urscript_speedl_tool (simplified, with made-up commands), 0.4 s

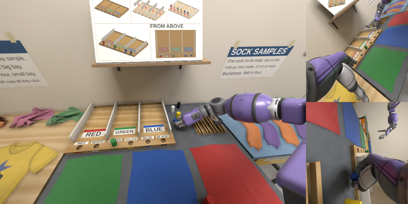R 155 455 419, -45 73 52, -80 -7 -60, 19, tips 16 29 124, 24 63 125, 7 62 125, -10 41 57. L -407 290 39, 0 100 0, -38 0 -93, 96, tips 15 12 123, 21 -106 124, 4 -106 125, -13 -107 122. Base. Head -28 36. Camera 493, 0 59 81, 100 0 0

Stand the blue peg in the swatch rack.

right: speedl(in_tool([-0.023, 0.005, -0.040, 0.00, 0.00, 0.00]), a=5)
right: rq_move(247)
right: set_thumb([0.000, 0.000, 0.000])
right: set_index([0.000, 0.000, 0.000])
right: set_middle([0.000, 0.000, 0.000])
right: set_ring([0.000, 0.000, 0.000])
left: speedl(in_tool([0.000, 0.000, 0.000, 0.00, 0.00, 0.00]), a=5)
left: rq_move(0)
left: set_thumb([0.000, 0.000, 0.000])
left: set_index([0.000, 0.000, 0.000])
left: set_middle([0.000, 0.000, 0.000])
left: set_ring([0.000, 0.000, 0.000])
set_base([0.000, 0.000, 0.000])
set_head([0.00, 0.00])
